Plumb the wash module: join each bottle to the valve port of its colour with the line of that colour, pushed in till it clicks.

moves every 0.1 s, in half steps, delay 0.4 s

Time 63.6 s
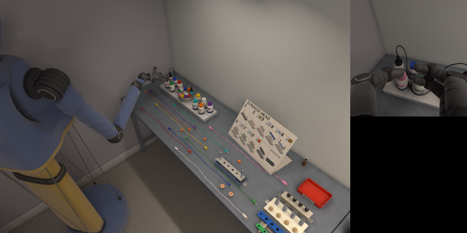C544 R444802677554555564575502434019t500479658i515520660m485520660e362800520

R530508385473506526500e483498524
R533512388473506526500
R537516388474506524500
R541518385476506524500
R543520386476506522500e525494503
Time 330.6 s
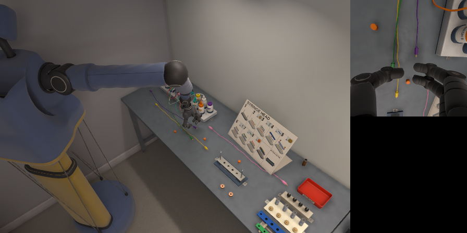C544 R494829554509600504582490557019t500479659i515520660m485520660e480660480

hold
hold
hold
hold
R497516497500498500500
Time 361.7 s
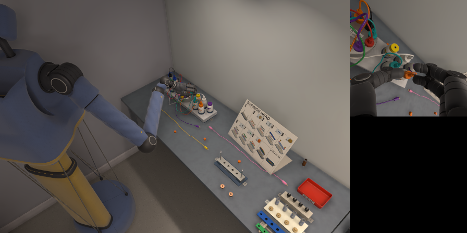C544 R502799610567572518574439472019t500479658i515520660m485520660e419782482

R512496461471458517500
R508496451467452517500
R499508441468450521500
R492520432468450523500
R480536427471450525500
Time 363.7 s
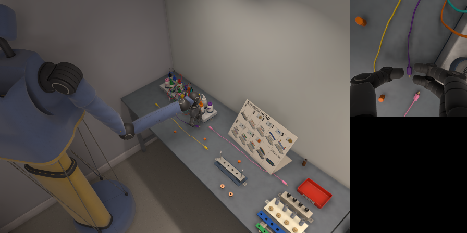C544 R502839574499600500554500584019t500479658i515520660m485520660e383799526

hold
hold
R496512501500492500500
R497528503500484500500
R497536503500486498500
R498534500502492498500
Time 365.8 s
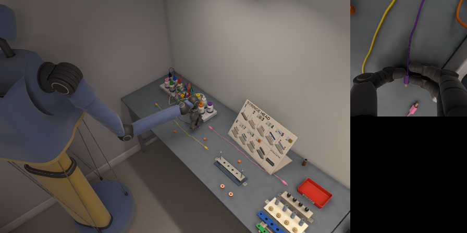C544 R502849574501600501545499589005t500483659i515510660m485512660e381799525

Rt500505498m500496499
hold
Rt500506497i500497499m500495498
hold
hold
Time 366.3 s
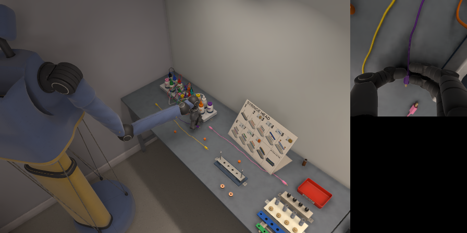C544 R502849574501600501545499589003t500485659i515509659m485512660e382799525

R498480498t500507496i500496498m500493497
R500456500500504498500
R503426503504510491500t500508496i500496498m500492497
R504404507511516483500t500509495i500496498
R505394513515522474500t500510495i500496498m500491497
R508398517518528471500t500510494i500495497m500491496
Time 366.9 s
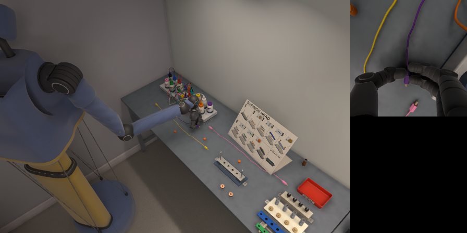C544 R502845575501600501546499589002t500485659i515507659m485512660e382799525

R512408518522532471500t500511493m500490495
R516418519526534470500i500494497m500489495
R514428519528534469500t500512493
R514434519531534471500t500512492
R514438519533532474500t500513492i500494497m500488495
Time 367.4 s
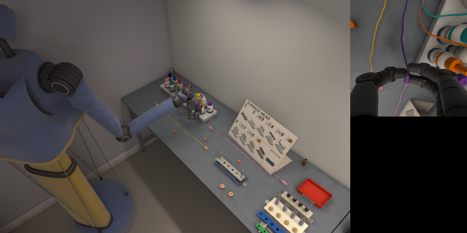C544 R505817579528595514563471572000t500486659i515506658m485511660e376801523

R516444519536532476500t500514491m500487494
R515450521538532477500i500493496
R514454519539530479500
R516458519541530481500t500515490i500493495m500486493
R518462517541528481500
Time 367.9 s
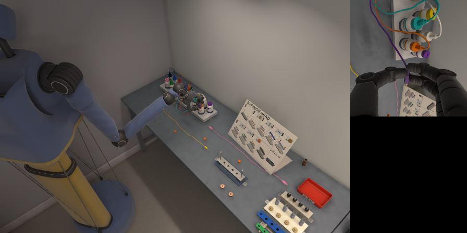C544 R510802585553581526570441541000t500486660i515505659m485511661e370804515

R516466519544526484500t500516489i500492495m500485492
R516470519544526486500
R517474521546524488500
R518478519547522490500t500518488i500492495m500484492
R518482519547520492500
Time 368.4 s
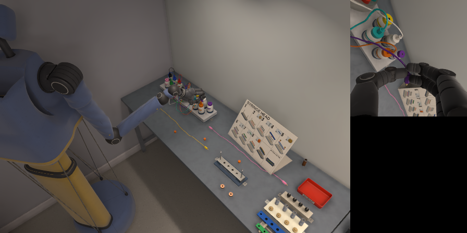C544 R516791591572559536564424497000t500486660i515504658m485511661e355804529

R520486518550520493500i500491494m500483491
R520494516550518495500t500519487i500490494m500482491
R520496516551516497500
R520504518551514499500t500520486i500490493m500481490
R520510516551512501500
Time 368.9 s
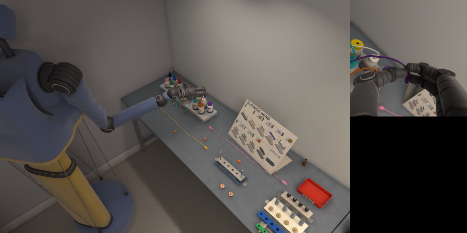C544 R522786596584537540554431451000t500486660i515503658m485512661e344799550

R519518514550510506500t500521484i500489492m500480489
R521528514549508508500
R519542512545506509500t500522484i500488492
R516552509537506508500m500479489
R511556506526504507500t500521484m500480489
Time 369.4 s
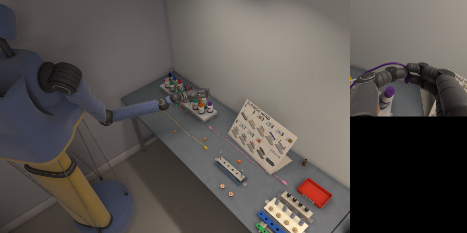C544 R529788601589518542546463419000t500487660i515503658m485512661e342794562

R505550503515502505500t500518487i500491494m500482491
R500538500509500502500t500515490i500493496m500485493
R498524498t500513491i500495497m500487494
R498510498
hold
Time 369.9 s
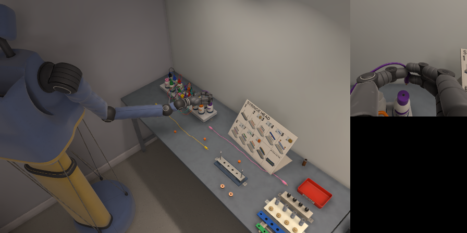C544 R533802604590512542543493410000t500487661i515503659m485512661e345792565

hold
hold
R498496498500500500500
hold
hold
R497498497500500502500
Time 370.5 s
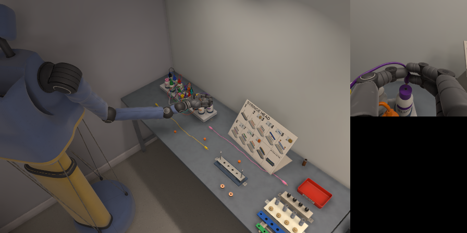C544 R534806604590511543543494410000t500486661i515503659m485511661e345792565

R495502497499500504500
R495504497499500504500
R496504499498500502500
R496504499
R498506498t500516489i500493495m500485492
R497508497500500500500t500515490i500494496m500486493
R497508497t500517489i500492495m500484492
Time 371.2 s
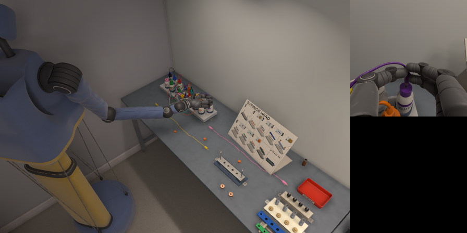C544 R533807604589515542543495410000t500486661i515503659m485511661e345792565

R498508498t500519487i500490494m500482491
R498510498t500521485i500489492m500481489
R498512498t500523483i500487491m500479488
R498516498t500524481i500486490m500477487
R498518498
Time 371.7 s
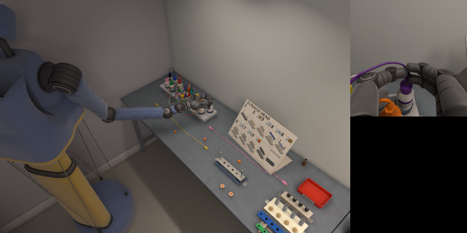C544 R533810604589515542543495410000t500487661i515503659m485511661e345792565

R498522498
R498516498
R498516498
hold
hold
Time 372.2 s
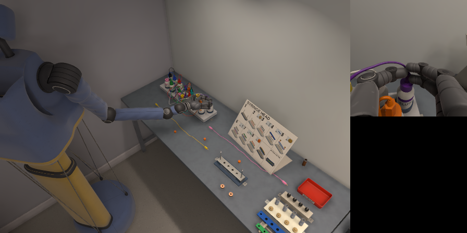C544 R533811604590515542543495410000t500487661i515503659m485511661e345793564

R498506498t500522483i500488491m500479488e501498506
R498500500t500514490i500496496m500487493e500496508
R496498501t500498496i500511500m500502498e500500502
Rt500493498i500515501m500507499e502500498
Rt500493498i500516502m500508499
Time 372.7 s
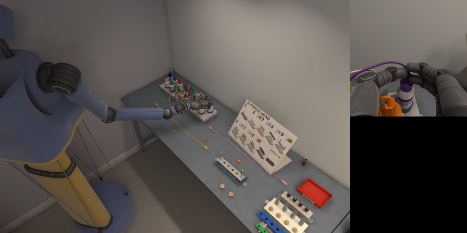C544 R533811604589515542543495410000t500487661i515503659m485511661e346792565

Rt500494500i500509502
R498494498t500496500i500503501m500502500
R498494498
Ri500499500
R498496498500500500500
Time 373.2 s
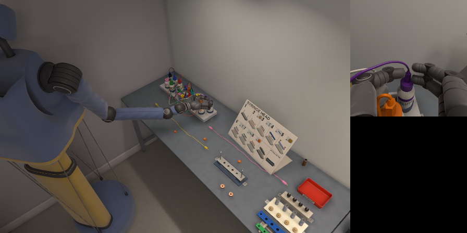C544 R533812604589515542543495410017t500480658i515519660m485519660e345792565

Rt500501500
hold
R498492498i500501500m500501500
R498474498
R494448501501498496500
R487420505502494489500
R479398509504490481500
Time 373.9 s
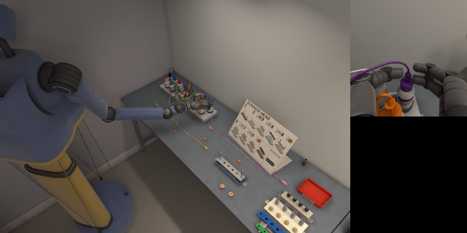C544 R533811604589515542543495410018t500478658i515519660m485519660e345792565

R468390513505486468500
R457396519507482456500
R448408524509480445500e509526445
R443424522505480440500e523528436
R444442514494480436500e537532414
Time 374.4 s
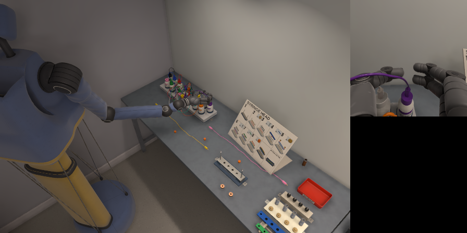C544 R530793606588505547547492412019t500478658i515519660m485520660e343793563

R451462498483482438500t500500501
R463494479465482452500
R478526466450484466500
R491548457440482478500
R500560451436482487500
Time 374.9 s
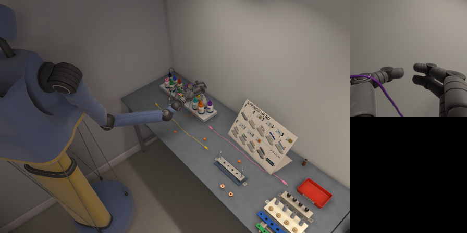C544 R516772612570465562550464422019t500479658i515520660m485520660e348801543

R506562443435482494500t500500499e581498354
R510562434434482500500e590486358
R513552428434482506500e601474362
R513544419433484510500e610460364
R512532414435486512500e618446372
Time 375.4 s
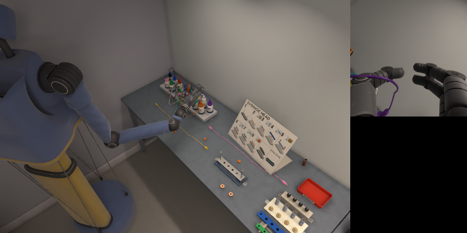C544 R513782603552487585547422459019t500478659i515520660m485520660e363806505

R509522410438488515500
R508514406441490519500
R506510405443492522500
R502508405447494522500
R496508405453498520500
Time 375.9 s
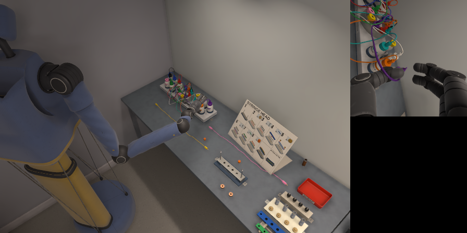C544 R516797582538542583555418516019t500478659i515520660m485520660e390795470

R488504398455502520500t500496496e598402434
R484506389458504521500t500491495e598380415
R494490491502500500500t500490495i500497500m500497501e508498509 B500500500
R493484504511498494500t500489495i500494500m500494500e482532532
Rt500488495
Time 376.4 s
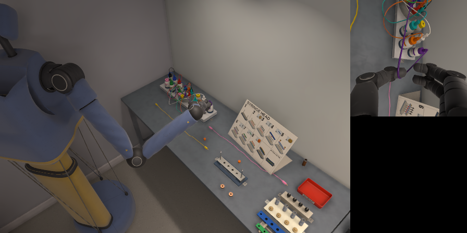C544 R519803565524579557565444551010t500487662i515520660m485520660e419773452

R490488473500502500500
Rt500490495
Rt500489495
R491490469t500489495
R490490472t500489496
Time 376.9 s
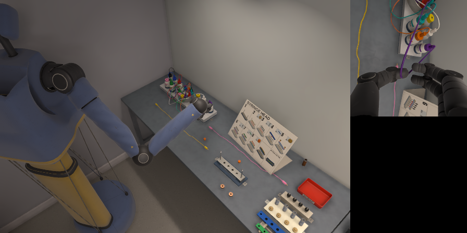C544 R519804565522583552566448555004t500488660i515514660m485515660e423770453

R488490474t500489496
R490490473t500489496
R491490475
Rt500489497
R491492475
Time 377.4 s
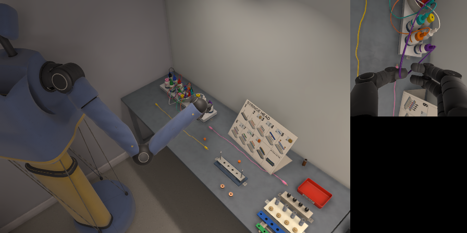C544 R519804565522583552566448555005t500486658i515514660m485514660e423770453

R491492475t500490498
R491492477
Rt500491498
Rt500491498
R491492479t500492499m500499501
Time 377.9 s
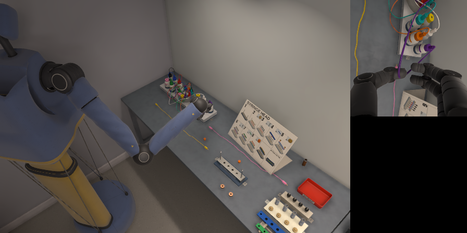C544 R520804566522583552566448554008t500484658i515514660m485514660e423770454

R494492489e509488492
R497494495t500493498m500499500e517478486
R498494500t500494498e520478488
R501496504e521480491
R502496508t500496499e521478493
R501496512t500489499i500506500m500507500e520478496
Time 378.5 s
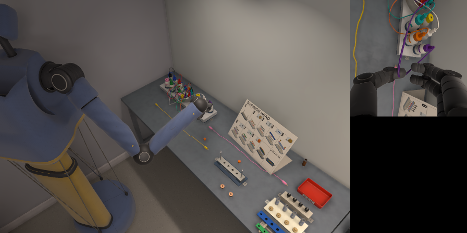C544 R520804567522583552566448554008t500483659i515514660m485513661e426768453

R504496518e522478499
R503498516e518484500
Rt500496500
Rt500504501
Rt500507501
